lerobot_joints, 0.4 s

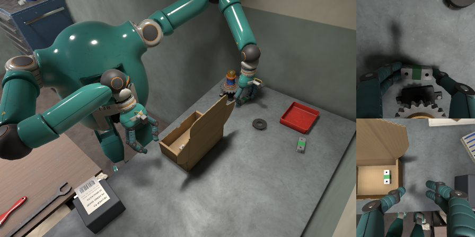R joints 95 33 -64 115 -110 95 -10, 413 36 1007, 36 12 -93, 33 -94 1, 41, tips 0 -30 146, 12 29 147, -12 29 147. L joints 43 111 -65 107 -77 55 -74, 311 540 869, 1 0 -100, 13 -99 0, 60, tips 0 41 146, 12 -36 147, -12 -36 147. Torso joints 473. Base. Camera 903 -45 1614, -64 26 -72, 47 88 -10
{"right_j1.pos": 94.7, "right_j2.pos": 33.3, "right_j3.pos": -64.1, "right_j4.pos": 115.3, "right_j5.pos": -109.8, "right_j6.pos": 94.5, "right_j7.pos": -10.2, "right_grip.pos": 33, "right_thumb_x.pos": 0.0, "right_thumb_y.pos": -29.8, "right_thumb_z.pos": 145.6, "right_index_x.pos": 11.5, "right_index_y.pos": 28.8, "right_index_z.pos": 146.9, "right_middle_x.pos": -11.5, "right_middle_y.pos": 28.7, "right_middle_z.pos": 146.7, "left_j1.pos": 43.3, "left_j2.pos": 111.1, "left_j3.pos": -64.5, "left_j4.pos": 107.4, "left_j5.pos": -77.3, "left_j6.pos": 54.5, "left_j7.pos": -73.7, "left_grip.pos": 48, "left_thumb_x.pos": 0.0, "left_thumb_y.pos": 41.4, "left_thumb_z.pos": 145.9, "left_index_x.pos": 11.5, "left_index_y.pos": -35.6, "left_index_z.pos": 147.0, "left_middle_x.pos": -11.5, "left_middle_y.pos": -36.1, "left_middle_z.pos": 146.8, "t1.pos": 473.4, "forward.pos": 0.0, "left.pos": 0.0, "turn_left.pos": 0.0}

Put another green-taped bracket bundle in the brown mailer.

{"right_j1.pos": 94.7, "right_j2.pos": 33.4, "right_j3.pos": -64.1, "right_j4.pos": 115.4, "right_j5.pos": -109.8, "right_j6.pos": 94.5, "right_j7.pos": -10.2, "right_grip.pos": 33, "right_thumb_x.pos": 0.0, "right_thumb_y.pos": -29.3, "right_thumb_z.pos": 145.6, "right_index_x.pos": 11.5, "right_index_y.pos": 28.4, "right_index_z.pos": 146.8, "right_middle_x.pos": -11.5, "right_middle_y.pos": 28.3, "right_middle_z.pos": 146.7, "left_j1.pos": 43.6, "left_j2.pos": 111.7, "left_j3.pos": -64.2, "left_j4.pos": 107.7, "left_j5.pos": -76.7, "left_j6.pos": 55.1, "left_j7.pos": -74.0, "left_grip.pos": 32, "left_thumb_x.pos": 0.0, "left_thumb_y.pos": 7.5, "left_thumb_z.pos": 136.7, "left_index_x.pos": 11.5, "left_index_y.pos": -13.1, "left_index_z.pos": 141.8, "left_middle_x.pos": -11.5, "left_middle_y.pos": -13.4, "left_middle_z.pos": 141.7, "t1.pos": 473.4, "forward.pos": 0.1, "left.pos": 0.0, "turn_left.pos": 0.0}
